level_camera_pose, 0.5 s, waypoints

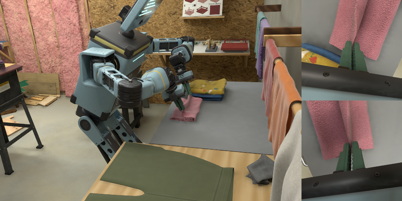R 120 610 1375, 40 91 11, 90 -37 -25, 5. L 183 609 1573, 28 90 -32, -89 37 26, 4. Base. Camera 1512, -3 38 93, 100 7 0
R530652594540591511590463475005 L546652643528590468411537526004 B500500500

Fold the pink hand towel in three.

R527659595545589510588459476007 L543659644533588467413542526001
